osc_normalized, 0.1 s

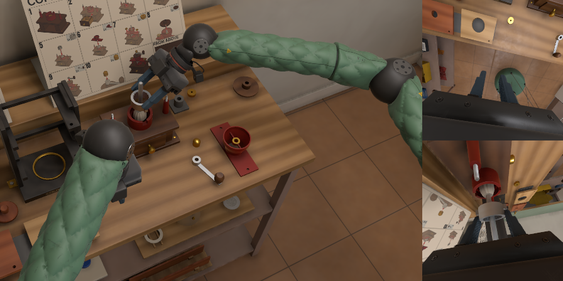R 827 343 969, -10 74 -67, -99 -14 0, 53. L 508 508 1062, 0 1 -100, 12 -99 0, 30. Camera -17 624 2065, 49 -30 -82, -36 -93 12

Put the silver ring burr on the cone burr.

[-0.001, -0.001, -0.029, -0.001, 0.000, -0.006, 0.22, 0.000, 0.000, 0.000, 0.000, 0.000, 0.000, 0.46]
